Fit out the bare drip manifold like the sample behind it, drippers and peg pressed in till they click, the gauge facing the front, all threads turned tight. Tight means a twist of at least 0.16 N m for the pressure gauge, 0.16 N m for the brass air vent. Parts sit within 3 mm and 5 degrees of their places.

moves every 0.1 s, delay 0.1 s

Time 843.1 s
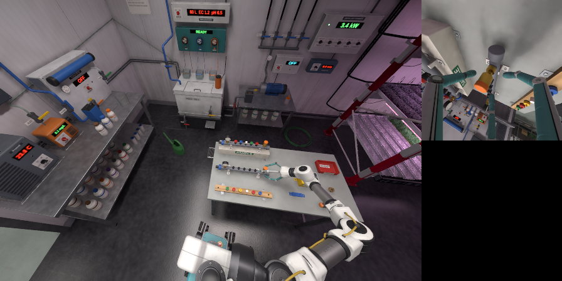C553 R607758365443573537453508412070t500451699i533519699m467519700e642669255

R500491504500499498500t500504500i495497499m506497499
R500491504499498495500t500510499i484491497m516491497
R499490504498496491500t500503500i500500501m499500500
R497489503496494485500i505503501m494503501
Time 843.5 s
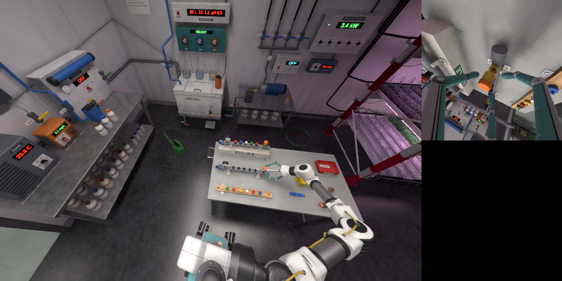C553 R607756366444574536454509411055t500459699i527515698m474516699e642667256

R495488505493489477500t500499501
R493489506490485469500
R494493507487481465500e473466552
R495498508485480464500e466477556
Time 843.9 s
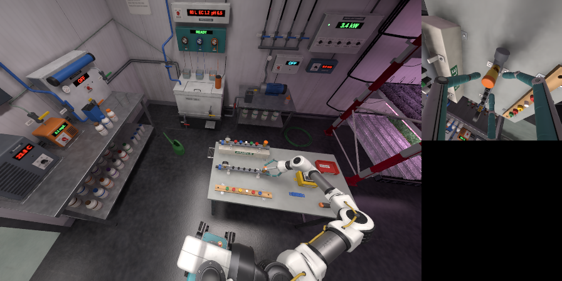C553 R607753367460588525468512406061t500462700i532518699m468518700e639657265

R496501506485482469500e464487553
R497501505487486476500e468495543
R498500503492492485500e479501527
hold
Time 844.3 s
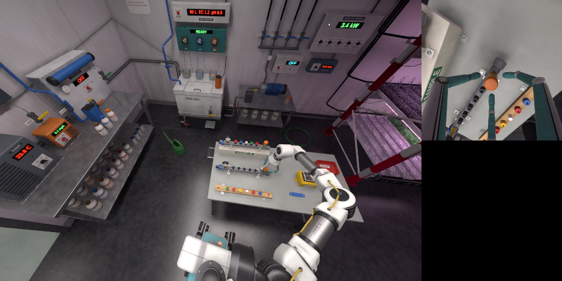C553 R609754368494600503493503400061t500463700i532518699m468518700e628649282

R499499498499499498500
R499499498
hold
Rt500503500i498499500m503499500
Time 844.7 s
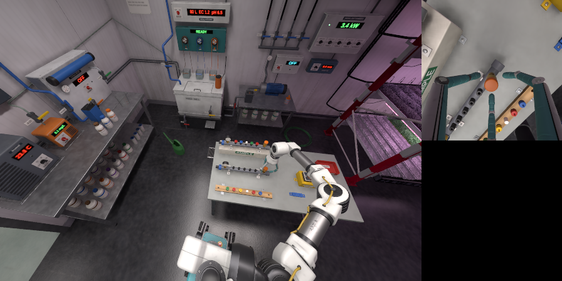C553 R609755368500600500497500400061t500463700i532518699m468518700e625650285

R498500499t500505500i496498500m504498500
R498501499t500505500m504497500
R498501499500501500500t500506500i496498500m504497500
Rt500506500i496498500m504497500
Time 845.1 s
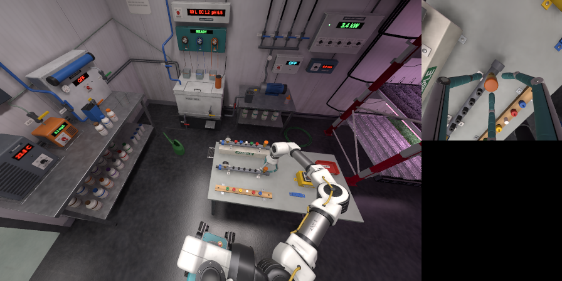C553 R609755368500600500497500400054t500467700i529517699m471517700e625650285

Rt500506500i496498500m505498500
R499498499500501500500t500506500i496498500m505498500
Rt500506500i496497500m505498500
Rt500506500i496497500m504497500
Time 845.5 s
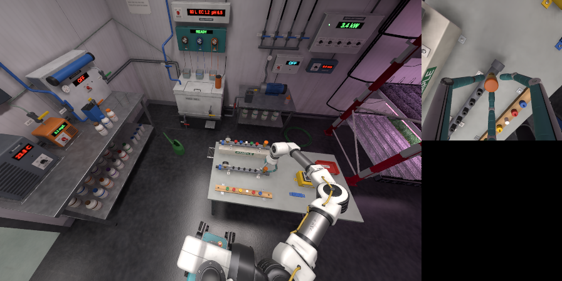C553 R609755368500600500496500400041t500475700i524514699m477514700e625650286

R499499499500501500500t500506500i496498500m504497500
Rt500501500i496498500m504497500
R498499498i496498500m505498500
R498499498500502499500i496498500m505498500
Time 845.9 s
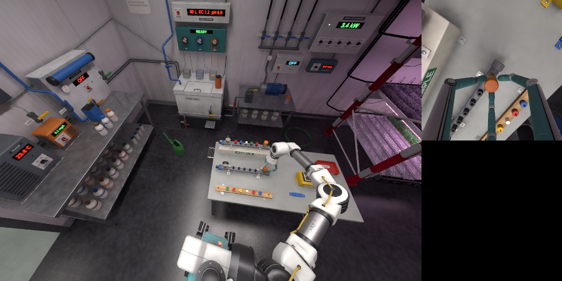C553 R609755368500600500494500400030t500479700i519511699m482510700e625650285

R499498499500505499500i496498500m504498500
R499498499500510500500t500501499i500499500m501500500
R499499499500520500500t500507498i494497498m507496498
R499499499500531500500t500513496i487493495m513492494
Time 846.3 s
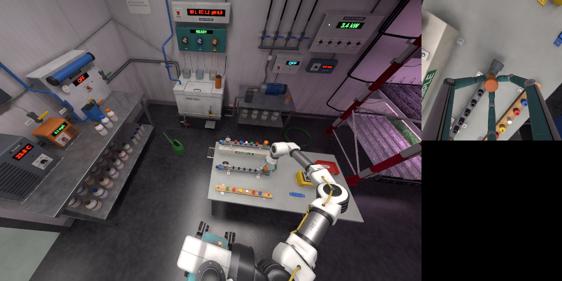C553 R609755368500600500489500401027t500478700i517510700m485509700e625650286

R499499499500545500500t500516495i482491493m518488492
R499498499500556500500e501504499
R499498499500563500500m516488493
R499498498500565499500
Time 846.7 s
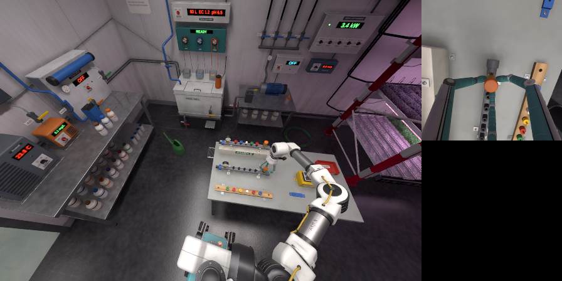C553 R609755367500600500451500413024t500479699i516509699m486509699e625650285

R499498498500566499500
R499498498500566499500
R499498498500566500500e502506498
R499498497500566500500
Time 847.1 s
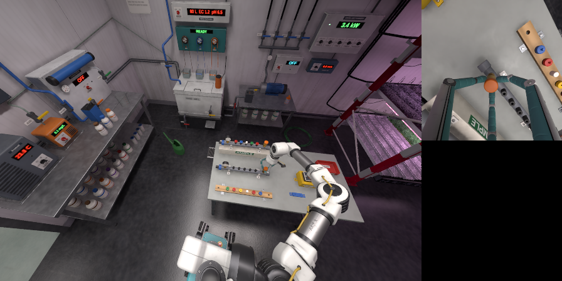C553 R609755368500600500401500485024t500480699i515509699m485509699e625649285

R499498497500566500500
R499498497500566500500
R498498497500566500500
R498498497499562500500t500513497m517486493
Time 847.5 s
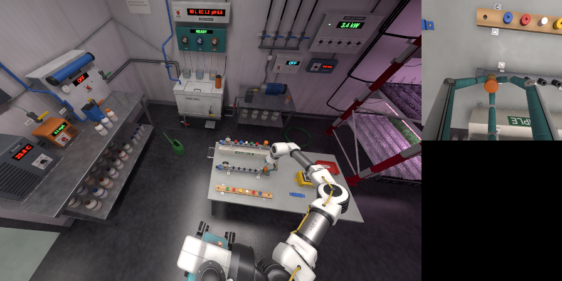C553 R609756368500600500421500562024t500481699i515510699m485510699e625650285

R498498497499543500500
hold
R498498497500506500500
hold
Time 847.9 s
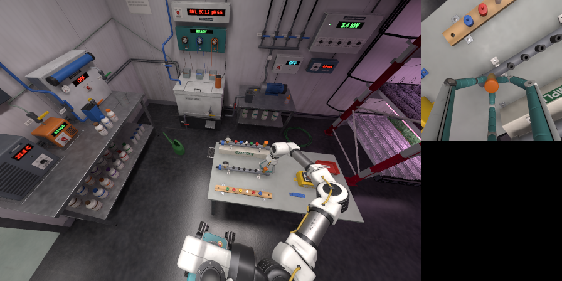C553 R609756368500600500468500595024t500481699i515511699m485510699e625649285

hold
Rt500509497i489491496m513489495
R498498497500498500500t500503499i496497499m505496499
R498498497500493500500t500499500i501500500m499500500
R498498497499486500500t500499500i501501500m499500500
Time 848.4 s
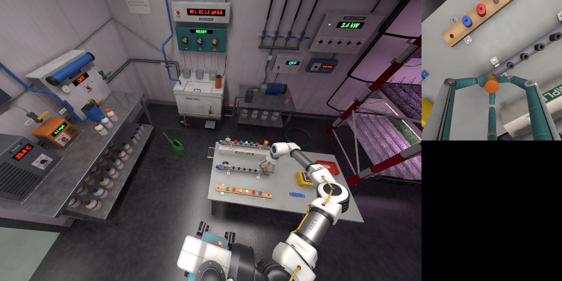C553 R609755368500600501468499595026t500481699i515512699m484511700e625649285

R498499498499476500500t500498500i502500499m499500499
R498499499500466500500t500497500i502500499m499500499e500503500
R498499499500454500500t500495500i504501500m496502499
R498498499500445500500i504501501
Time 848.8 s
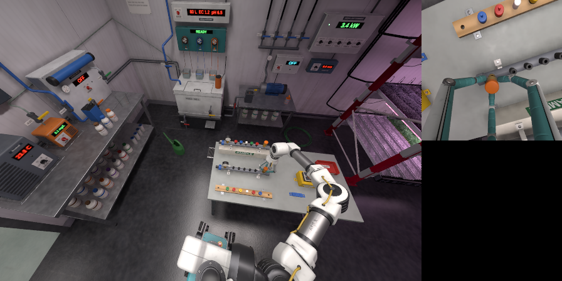C553 R609756367500600500440500580031t500478699i517512698m480512700e625649286

R498498499500439500500i504501501
R499499499500438500500m499500500
R499499499500437500500
R499499499500437500500i501500500
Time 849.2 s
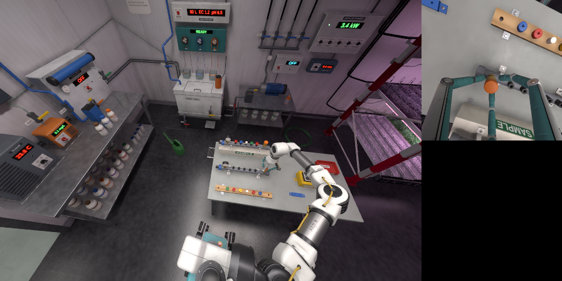C553 R609756367500600500402500518038t500475699i522513699m477513699e625651285

R499498500500436500500
R499498500500437500500e500504500
R498499499500437500500
R498498499501437500500
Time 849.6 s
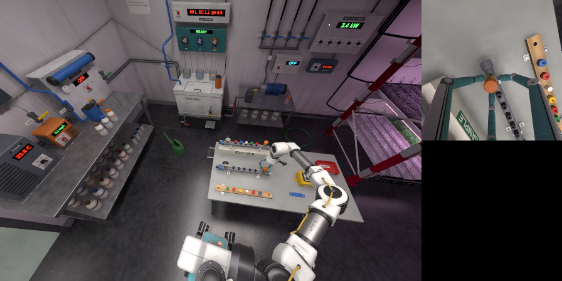C553 R609755368500600499417499444039t500475699i522513699m477513699e626653285

R498498499501436500500
R499498499500436500500
R499499499500437500500
R499499499500437500500e500503501
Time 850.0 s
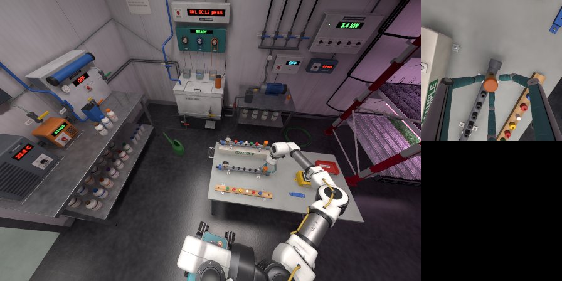C553 R609755368500600500482500402039t500475699i522513699m477513699e626654284

R499499499500437500500
R498498499501436500500
R498499499501436500500
R499499499500437500500
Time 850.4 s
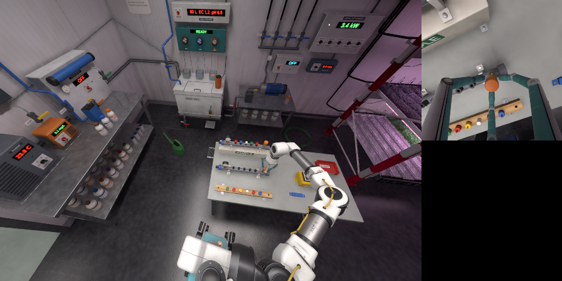C553 R609755368500600500557500418039t500475699i522513699m477513699e627655284

R499499499500437500500
R499498499500437500500
R498498499500437500500
R498498499500437500500e500503499
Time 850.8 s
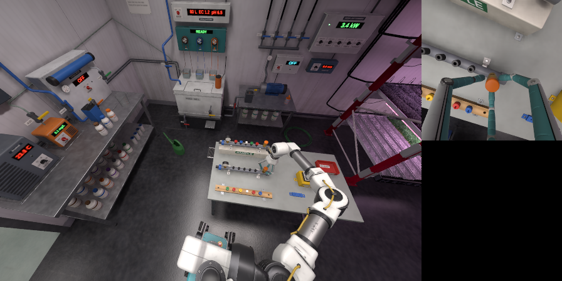C553 R609755367500600500598500482039t500475699i522513699m477513699e627657283

R499499499500436500500
R499499500500436500500
R499499499500437500500
R499498499500437500500
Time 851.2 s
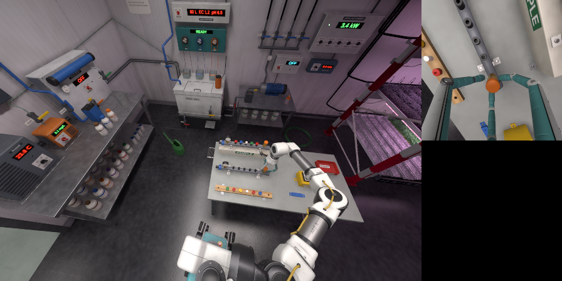C553 R609756368500600500582500557039t500475699i522513699m477513699e627658283

R498498499500437500500e500501499
R498498499500440500500
R499499499500458500500
R499498500500479500500
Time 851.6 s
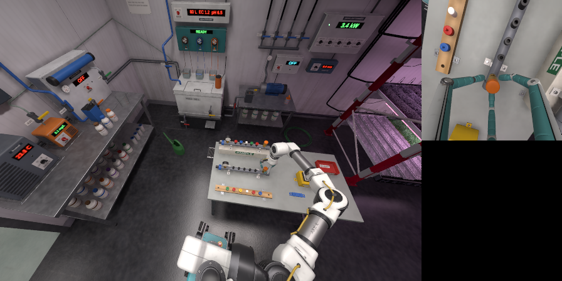C553 R609755367500600500521500598039t500475699i522513699m477513699e627658283

hold
hold
R498499499
Rt500502500i498498500m502499500
Rt500504500i496497500m504498500
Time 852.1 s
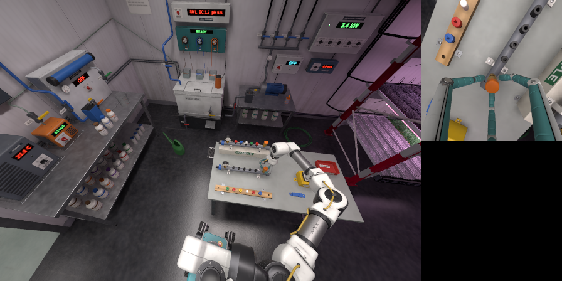C553 R609755368500600500510500599039t500475699i522513699m477513699e627658283

Rt500504500
R499498499500501500500t500504500i496498500m504498500
R499498499500502500500t500504500i496498500m504498500
R499498499500505500500t500504500i496498500m499500500
